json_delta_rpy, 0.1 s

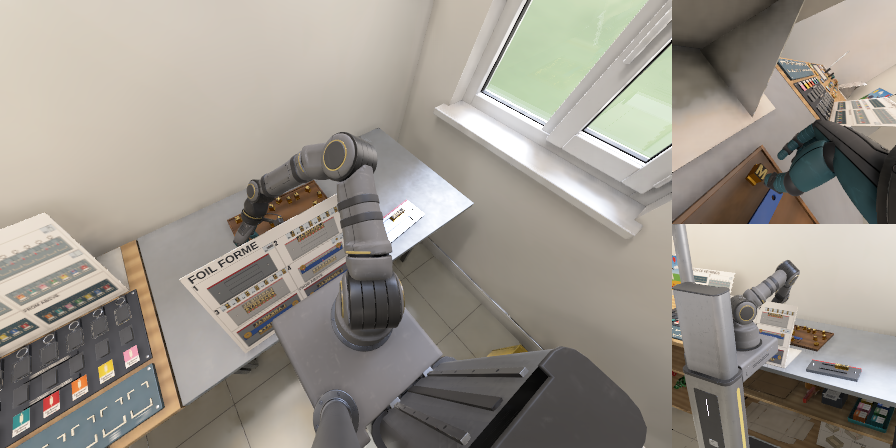R 448 148 64, 0 0 -100, -14 99 0, 13, tips 13 21 105, 13 57 106, 6 37 62. Base. Head -34 58. Camera -3 119 766, 44 -30 -84, -57 -82 0

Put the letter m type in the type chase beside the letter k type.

{"arm": {"position": {"x": -4.9, "y": -0.7, "z": -2.8}, "rotation": {"roll": 0.0, "pitch": 0.0, "yaw": 0.3}, "grip": 0.17}}
